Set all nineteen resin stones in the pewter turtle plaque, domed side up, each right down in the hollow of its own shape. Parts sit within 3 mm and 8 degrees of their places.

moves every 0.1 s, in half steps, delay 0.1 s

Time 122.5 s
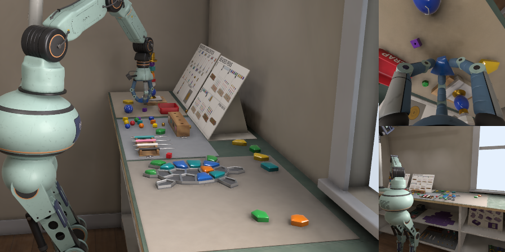C515 R449631844500600500468500595032t500477646i521512646m480512646e418516781

R516472413500530500500
R518482393500536500500
R519494381498540501500
R520498377498542501500
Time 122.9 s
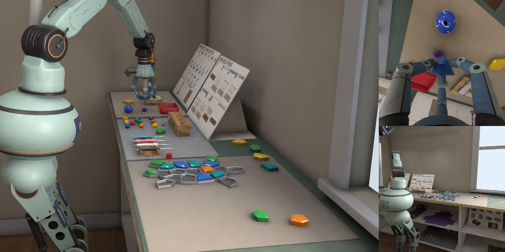C515 R452625827500600501487499599032t500477646i521512646m480512646e420503771

R522500380498542500500
R520500379498542500500
R520500377498542500500
R520500377498542500500
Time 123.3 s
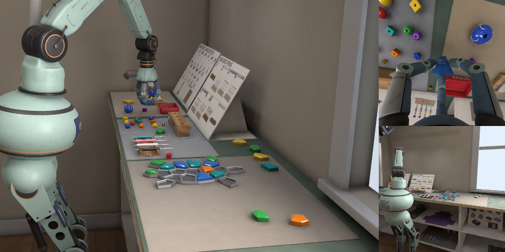C515 R456625801500600501519499598031t500477646i521512646m480512646e424493758

R520500379498540501500
R519500381500540502500
R522500380500542500500
R522498380498542500500
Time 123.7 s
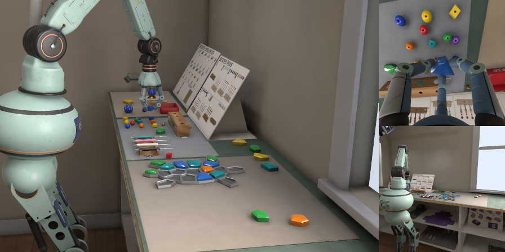C515 R461625774500600501549500587031t500477646i521512646m480512646e428487745

R520500379498542500500
R519500381498542500500i493495497m508497497
R520500379498542500500
R521500382498540500500
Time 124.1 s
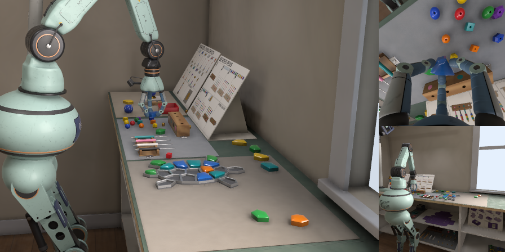C515 R465625747500600501574499568031t500477646i521512646m480512646e431484731

R522500378498542500500
R522500378498542501500
R522500378498542501500
R522500380498542500500i493496497
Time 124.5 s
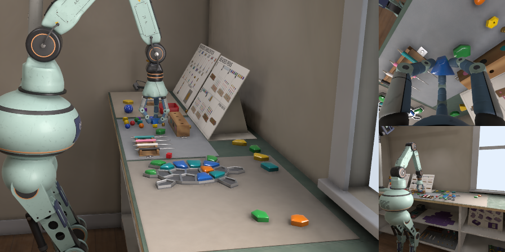C515 R470625721500600501591500542031t500477646i521512646m480512646e434483716

R522500380498542500500
R522500380498540500500m506496498
R522500378498542500500
R522500380498542500500
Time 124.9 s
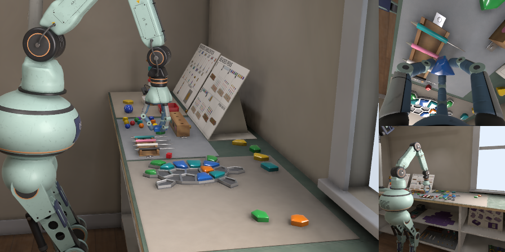C515 R474625695500600501599500511031t500477646i521512646m480512646e436484702

R521502382498540501500
R524500378498542500500
R524500378498542500500
R521500382498540500500
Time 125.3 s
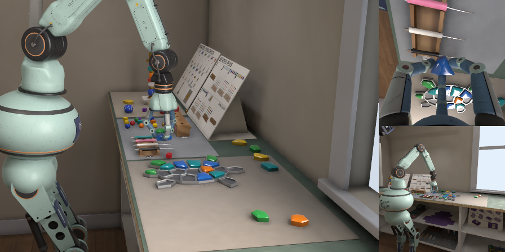C515 R479625668500600501598500480031t500477646i521512646m480512646e437488687

R522500378498542500500
R522500378498542500500
R522502378498542500500
R522508378498542500500
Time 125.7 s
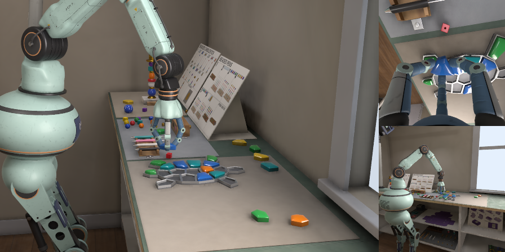C515 R484625641500600500587500451031t500477646i521512646m480512646e438495673

R521514384498540500500i493497497m507495497
R518526403498532500500
R514534427498524500500
R508530459498514500500
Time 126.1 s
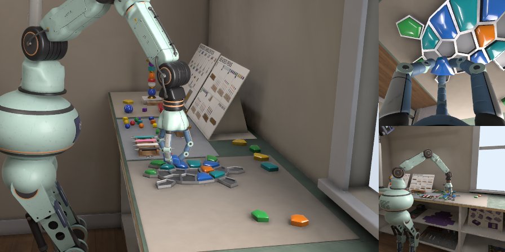C515 R488628617500600500569500428031t500477646i521512646m480512646e440507660

R502518482498506500500
R501508496
hold
hold
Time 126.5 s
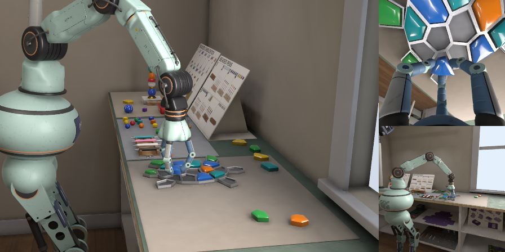C515 R489632611500600500564500423031t500477646i520512646m479511646e441513656

hold
hold
R500504502
R497510503
R498514501
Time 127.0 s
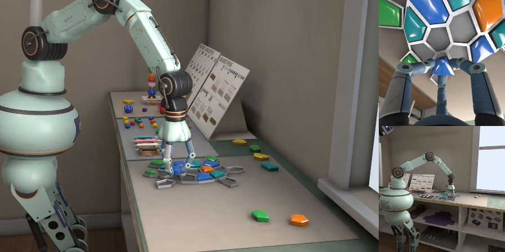C515 R489633611500600500564500423031t500477646i520512646m479511646e441513656

R500512500
R500510500
R500508500t500504499i496497499m506497498
Rt500501500i498499500m502499500
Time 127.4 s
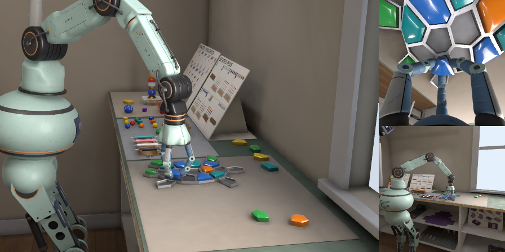C515 R488636611500600500564500423031t500477646i520512646m479511646e441514656

Rt500499500i501501500m499501500
Rt500497500i502502500m497501500
Rm497501500
Ri502501500
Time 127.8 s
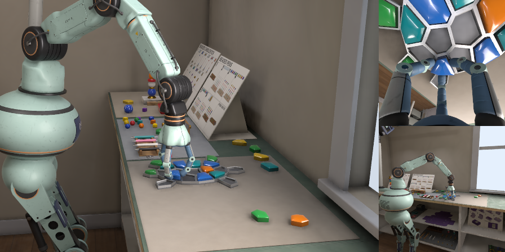C515 R489636611500600500564500423036t500474646i522513646m478512646e442515656

Ri501500500
hold
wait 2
R500486502
R498468508
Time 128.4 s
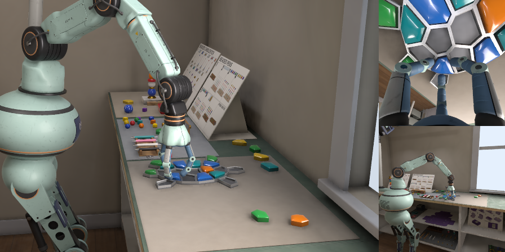C515 R488636611500600500564500423038t500473646i523514646m476513646e442515656

R493446527500496500500t500499500m499501500
R487436552502492500500t500493500i505503500m495504500
R482452582502486500500t500486500i511507500m489507500
R476476605500482500500
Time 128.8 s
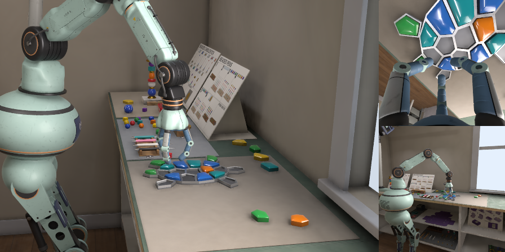C515 R487625619500600500567500426044t500470646i525515646m474515646e439505661

R473492615500480500500i508504500
R470498618502480500500
R471500616501482502500
R473500617501482502500
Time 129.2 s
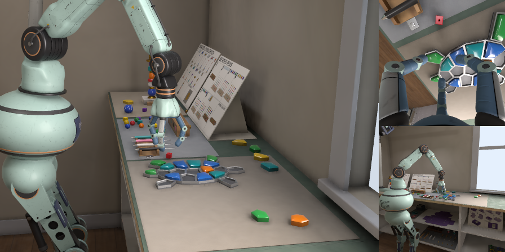C515 R481623645500600500577499437064t500459646i535520646m465520646e436493674

R473500615502480500500
R473500615502480500500
R473500617502480500500
R473500615500482500500
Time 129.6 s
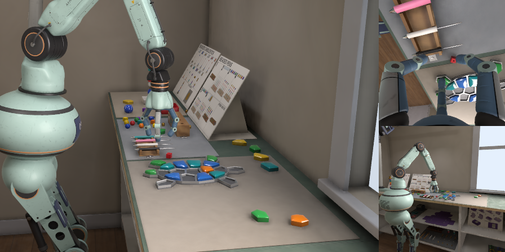C515 R475623670500600500586500449065t500459646i535520646m465520646e435486687

R473500615500482500500
R471500616502480500500
R471500616502480500500
R473500615502480500500
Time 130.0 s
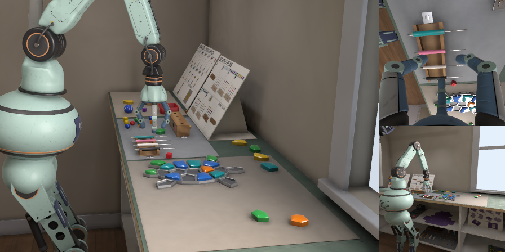C515 R469623695500600499592499462065t500459646i535520646m465520646e433482701

R475500617502480500500
R475500615502480500500
R473498615502482500500
R473500615502482500500
